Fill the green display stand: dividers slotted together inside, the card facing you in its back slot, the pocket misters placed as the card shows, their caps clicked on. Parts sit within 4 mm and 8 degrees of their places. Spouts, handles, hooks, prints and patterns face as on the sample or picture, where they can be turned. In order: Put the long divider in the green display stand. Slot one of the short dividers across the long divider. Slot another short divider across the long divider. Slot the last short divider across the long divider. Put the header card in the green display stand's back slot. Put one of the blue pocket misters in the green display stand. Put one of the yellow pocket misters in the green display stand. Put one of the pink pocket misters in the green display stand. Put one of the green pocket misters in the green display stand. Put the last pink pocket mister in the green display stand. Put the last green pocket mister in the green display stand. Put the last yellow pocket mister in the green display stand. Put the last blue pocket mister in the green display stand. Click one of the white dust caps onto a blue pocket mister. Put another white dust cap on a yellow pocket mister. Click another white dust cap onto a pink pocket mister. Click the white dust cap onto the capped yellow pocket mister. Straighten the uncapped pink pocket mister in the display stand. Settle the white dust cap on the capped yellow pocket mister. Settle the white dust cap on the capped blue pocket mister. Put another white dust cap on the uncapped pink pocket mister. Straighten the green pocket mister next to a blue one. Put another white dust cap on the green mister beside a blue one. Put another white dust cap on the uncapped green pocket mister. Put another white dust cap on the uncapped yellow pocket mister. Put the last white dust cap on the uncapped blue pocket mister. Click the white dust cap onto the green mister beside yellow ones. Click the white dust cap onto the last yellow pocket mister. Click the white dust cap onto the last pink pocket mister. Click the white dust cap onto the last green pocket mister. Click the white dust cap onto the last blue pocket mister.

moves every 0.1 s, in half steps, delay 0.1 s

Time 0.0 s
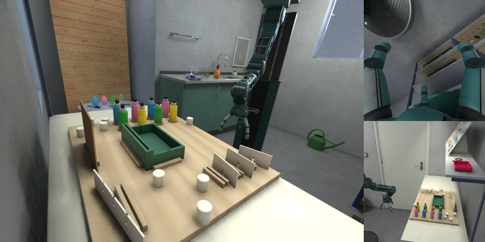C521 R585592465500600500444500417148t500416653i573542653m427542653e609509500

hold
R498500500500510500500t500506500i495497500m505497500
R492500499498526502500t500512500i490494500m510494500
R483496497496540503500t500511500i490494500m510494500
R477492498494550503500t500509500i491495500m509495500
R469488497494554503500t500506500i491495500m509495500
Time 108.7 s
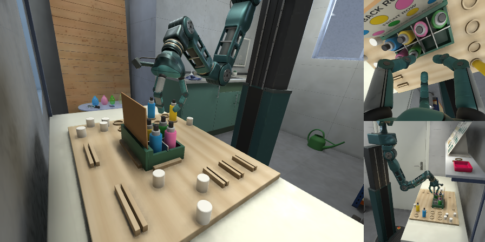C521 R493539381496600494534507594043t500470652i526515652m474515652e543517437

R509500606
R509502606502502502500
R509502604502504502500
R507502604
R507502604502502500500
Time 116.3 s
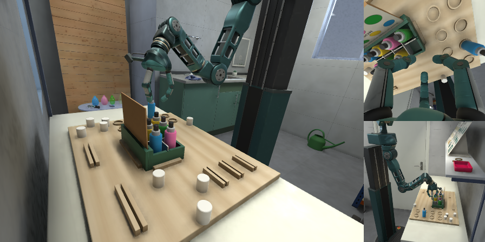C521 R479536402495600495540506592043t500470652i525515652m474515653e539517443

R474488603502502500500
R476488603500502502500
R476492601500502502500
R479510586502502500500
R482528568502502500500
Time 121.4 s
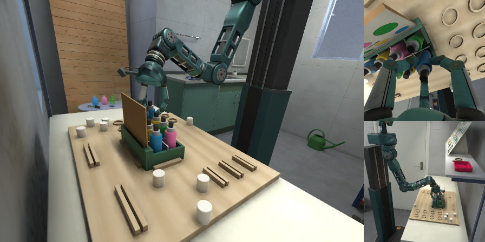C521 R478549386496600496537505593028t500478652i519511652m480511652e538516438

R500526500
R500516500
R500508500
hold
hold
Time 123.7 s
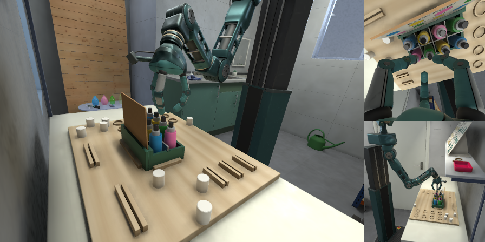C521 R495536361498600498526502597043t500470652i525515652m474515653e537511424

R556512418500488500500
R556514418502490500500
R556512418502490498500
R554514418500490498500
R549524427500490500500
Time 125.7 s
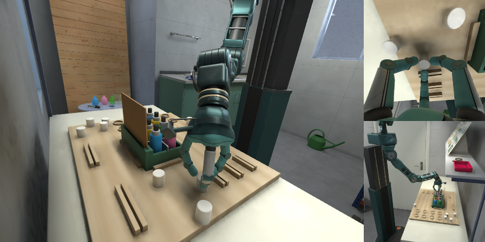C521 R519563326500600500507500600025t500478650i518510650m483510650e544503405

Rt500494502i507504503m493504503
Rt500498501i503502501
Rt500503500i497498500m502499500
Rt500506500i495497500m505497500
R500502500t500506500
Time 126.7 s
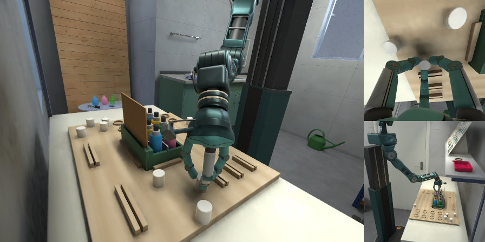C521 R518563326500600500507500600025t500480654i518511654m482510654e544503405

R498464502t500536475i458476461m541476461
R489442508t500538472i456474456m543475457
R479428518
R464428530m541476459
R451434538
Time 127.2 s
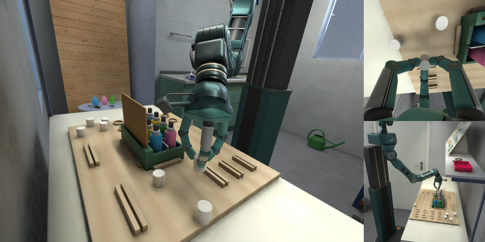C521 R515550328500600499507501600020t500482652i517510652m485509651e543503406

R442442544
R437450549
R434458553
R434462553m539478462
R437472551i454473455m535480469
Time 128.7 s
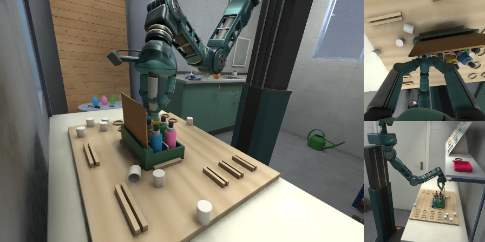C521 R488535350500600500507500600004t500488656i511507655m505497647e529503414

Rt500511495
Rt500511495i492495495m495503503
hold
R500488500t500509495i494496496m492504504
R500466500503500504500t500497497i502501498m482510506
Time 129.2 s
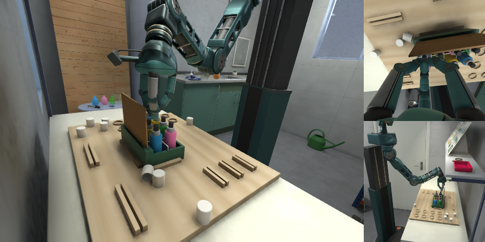C521 R488535350500600500507500600005t500488656i512507654m506497646e529503414

R498450490505502507500t500485497i512507498m471517506
R498442476505504507500t500481498i515508499m468518507
R497458458506504509500t500485500
R494492438508502511500t500493500i507504500
R492524436508504513500m497502500
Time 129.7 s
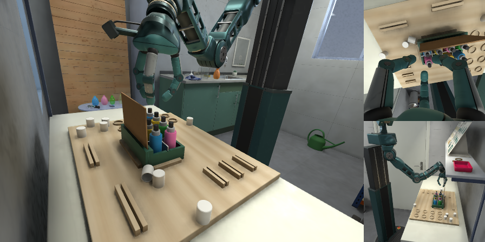C521 R487524342492600505510495599044t500469653i526515653m474515653e528495404

R493544446508504515500
R496566462506504515500
R498588476507504517500
R500606488509504519500
R501610492509504517500
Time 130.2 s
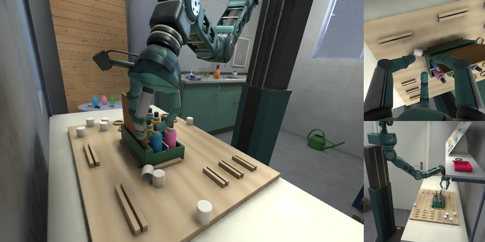C521 R486541332480597514514489598045t500469653i527515652m474515653e531492399

R501596496506504513500
R502572498502502510500
R500546502501500506500
hold
R500502500
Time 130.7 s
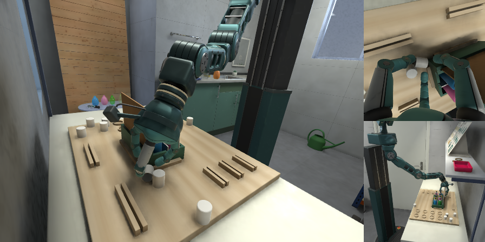C521 R486560332471594519518485597045t500469653i527515652m473515653e534491396

hold
hold
hold
R500514500
R500526502
R500530502
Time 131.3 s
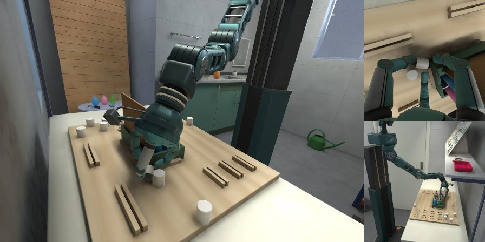C521 R486563332471594519518486597045t500469653i527515652m473515653e534490395

R500526500
R500516500
hold
hold
hold
R500500500t500504500i498499500m502499500
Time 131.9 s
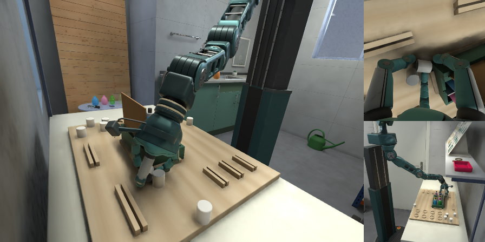C521 R486567332471594519517486597045t500469653i527515652m474515652e533489394

R500502500t500506500i496498500m504497500
Rt500506500i496498500
Rt500506500i496498500m504498500
Rt500506500i496497500m504497500
R500500500t500506500i496498500m504497500
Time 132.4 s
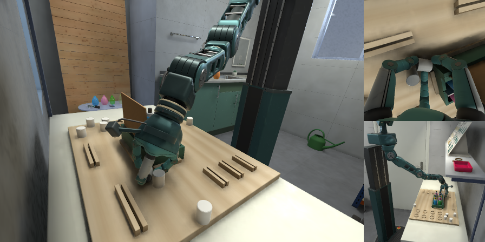C521 R486567332471594519517486597032t500478653i522513653m478512653e533488394

Rt500506500i496497500m504497500
R500498500t500506500i500500499m500500499
R500486500t500506499i500500499m500500499
R500478500t500502499i497498499m503498499
R500482502t500505497i490494497m510494497
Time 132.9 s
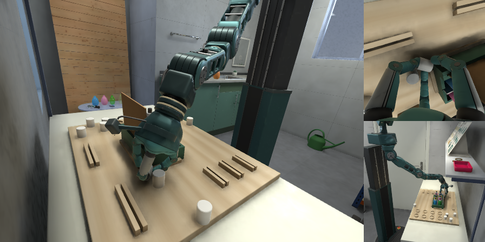C521 R486564331471594519517486597026t500486652i521512652m479512652e534490395

R500494502500502500500t500508495i484491493m515491493
Rt500511494i482490491m518490491
hold
R500498500500498500500t500503499i482490491m517490491
R502484500500492500500t500499501
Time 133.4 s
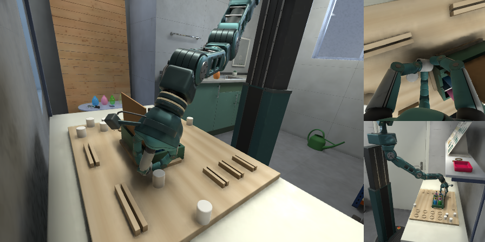C521 R486563332471594519518486597016t500495647i519511652m482511652e534490395

R506470499500486498500i483491491m517491491
R518462497499476496500i482491491m517491491
R532462495499466496500i482491491m517491491
R547480490500460498500i482491491m517492491
R559500487498454498500i482491491m518492491
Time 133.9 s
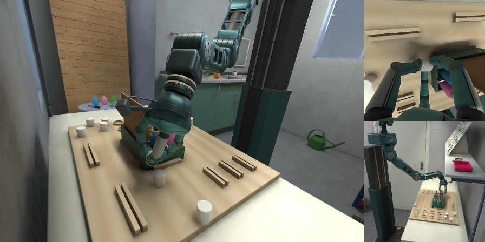C521 R491555330470595511496487599017t500493648i519511652m482511652e536496400

R565512486500450500500i482492491m518492491
R565516486500450502500i482492491m518492491
R561526486500454502500i482492491m518492491
R551536490500460502500i481492491m518493491
R531538493500472502500i481492491m518493491
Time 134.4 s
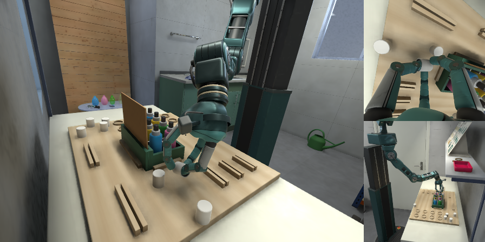C521 R509561326466594496450486586017t500493648i519511652m482511652e544503405

R512534498500484500500i481492491m518493491
R502520500500492500500i481492491m518493491
Ri481493491m519493491
Ri481493491m519493491
Ri481493491m519494491
R500500502i481493491m519494491
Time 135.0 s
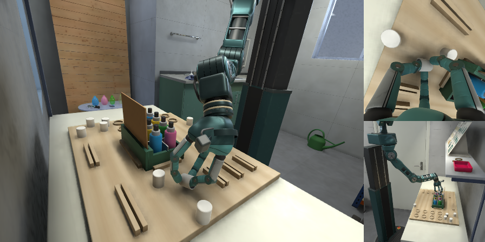C521 R510566325466594493444486581017t500493648i519511652m482510652e544503405

R500506502i480493490m519494491
R500510500i480493491m519494491
R500508500t500500501i480493491m519494491
Rt500499501i480493491m519494491
Ri480493490m519494491
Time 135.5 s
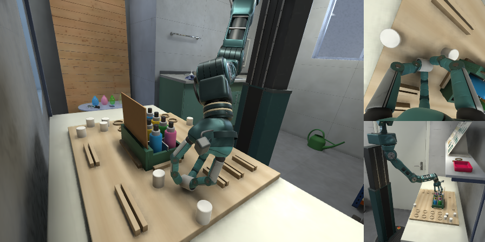C521 R511567325466594493444486582017t500493649i519511652m482511652e544503405

Ri480493491m519494491
Ri485495493m515495493
Ri495498498m505498498
R498502500i501500500m499500500
Rt500499500m499501500
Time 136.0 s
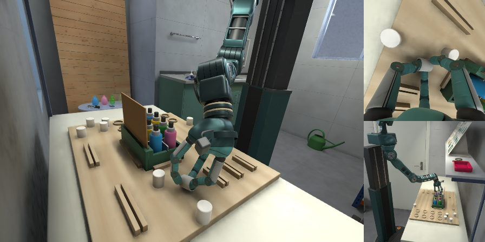C521 R511567325466594493444486582019t500492649i520512652m481511652e544503405

Rt500497500i501501500m498501500
Rt500496500i501501500m498501500
Rt500490501i504503500m495503500
Rt500478503i510506500m490506500
Rt500479503i509505500
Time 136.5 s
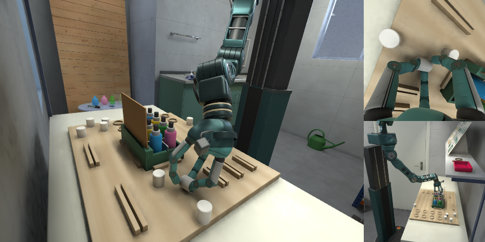C521 R510567325466594493444486582034t500482650i525515653m476514652e544503405

Rt500481503i504503500m492504501
Rt500488501i499500500m494503501
Rt500497501i497498500m495503501
Rt500503500m494503501
Rt500505500
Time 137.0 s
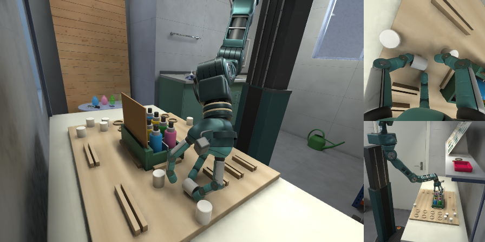C521 R510567325466594493444486582051t500464653i528516653m471517652e544503405

Rm500500501
Rt500514495i483490492m517490494
Rt500526489i468482482m532482484
Rt500498501i503502501m499501501
Rt500489504i515509506m488507505
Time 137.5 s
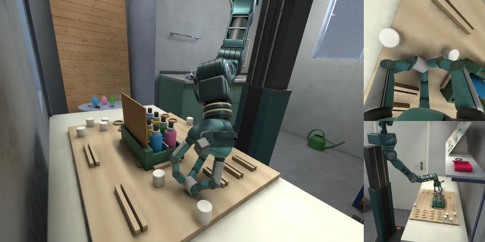C521 R510567325466594493444486582018t500481647i513507647m485509648e544503405

Rt500484506i519511507m484509506
R500500500t500487504i509505503m492505503
R500488500t500491502i502501500m498501500
R500474500t500499500i498499499
R498466500t500504499
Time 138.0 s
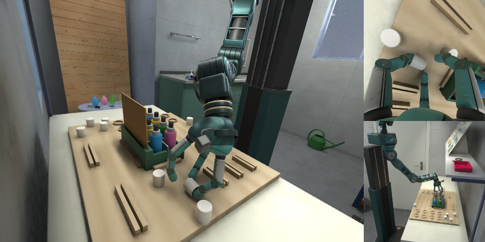C521 R511564325466594493444486582052t500463654i529516653m472516653e544503405

R500468500t500505499m501500500
R500480500
hold
hold
hold
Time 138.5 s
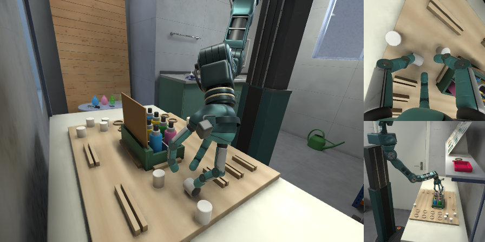C521 R510560325466594493444486582048t500468653i528516652m472516653e544503405

R500498500502486498500
R500496500503470495500t500505498i494497498m506496498
R498494502503460495500t500501500i499499500m501499500
R498496502503452493500t500506498i493496498m508495497
R498498500505450495500t500499501i502501501m498501501
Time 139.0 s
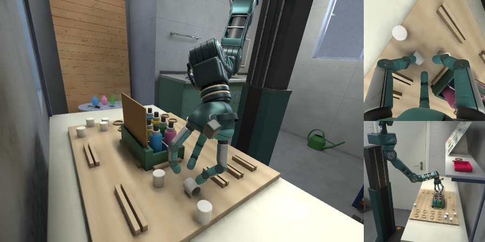C521 R511559326473595487423486562041t500471652i525514651m476514652e540501404

R500498500503452495500
R500500500501452496500t500497501
R498502502502450498500
R498502502500448500500
R498504500498450500500
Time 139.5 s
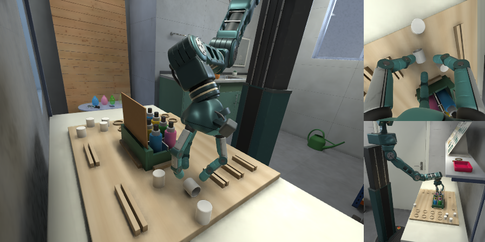C521 R511559325483596478403487519044t500469652i526515652m474515653e534495400

R498506500498458500500
R498506500500468500500
R500504500500484500500
hold
R500500502500500500500
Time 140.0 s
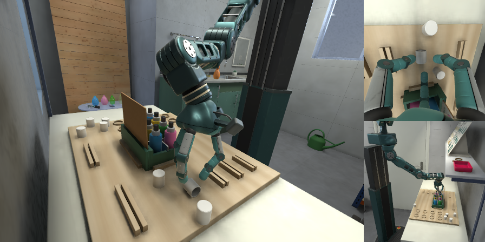C521 R511561325489596473401487495044t500469652i526515652m474515653e531490396

hold
R500502500
R500514500
R500526500
R500530502
R500526502
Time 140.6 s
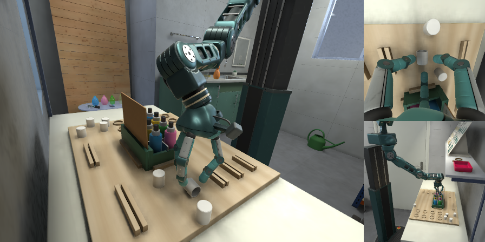C521 R511564325489596473401487495044t500469652i526515652m474515653e531489396

R500516500
hold
hold
R500502500t500502500i498499500m502499500
R500504500t500505500i496498500m504498500
hold
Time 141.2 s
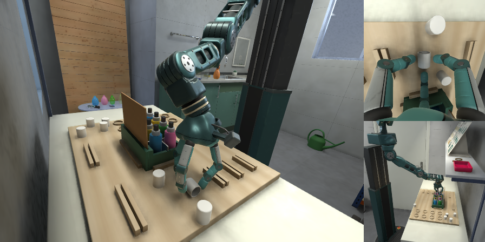C521 R511567326489596473401487495043t500470652i526515652m474515652e530486394

Rt500505500i496498500m504498500
R500504498500500500500t500504500i496498500m504498500
Rt500501500i499500500m502499500
R502502498t500511496i486492494m514492494
R502500500t500525487i469482480m531482481
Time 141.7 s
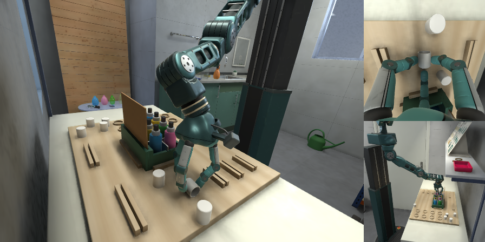C521 R510567326489596474401487496033t500476652i521512652m478513652e530486393

R500488500t500529483i465480474m534481475
R500476502t500523488i472484482m516491489
R500482502t500516492i480488488m503498498
R500494502t500512495i485491492m498501502
Rt500510496i488492494m496502503
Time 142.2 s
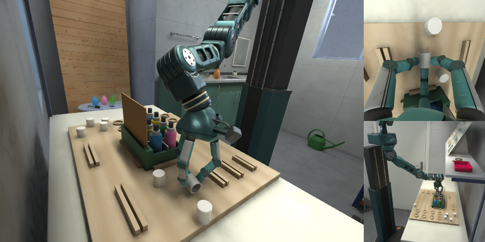C521 R511564326489596474401487496017t500479651i519511651m493504645e531489396

Rt500508497i489493495m496502503
Rt500508497i491493496
Rt500505498i495496498m495503502
R505498507504504497500t500502499i498497499m493504503
R513496520507510493500i499498499m493504503
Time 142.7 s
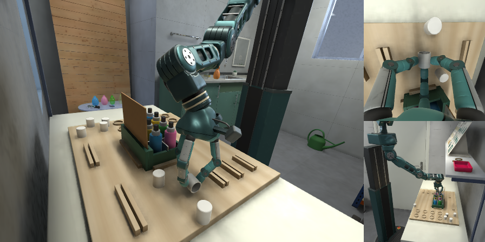C521 R511564326489596474401487496023t500478652i520511652m488507649e531489396

R524496537516518485500i498497499
R533494552525528480500t500505498i495496497m501500499
R537492557531536477500t500506497i493494496m504498497
R535492555535540476500t500508497i490493495m506496497
R533492552537540480500t500508497i490493496
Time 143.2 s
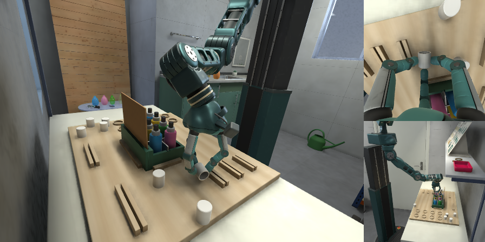C521 R519562338501600495402502519025t500478651i520511651m485509649e533496401

R530494548538538482500t500510496i489492494m505497497
R530496546538538484500i489492494m503498498
R530494546541538487500t500508496i490493495m501499499
R532494548543538491500t500508497i492493496m499501501
R532496548545536493500i492494496
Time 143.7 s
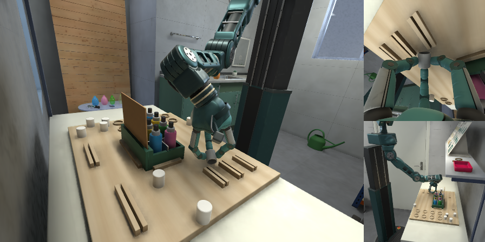C521 R528561352520594527416502555020t500478651i519511651m490506646e534498403

R532496550546536495500i492493496
R532494550546534497500t500508497i492493496
R533496553546530499500i493494497m499501501
R536500559547528501500t500507497i493494497
R533510552539524502500i493494497
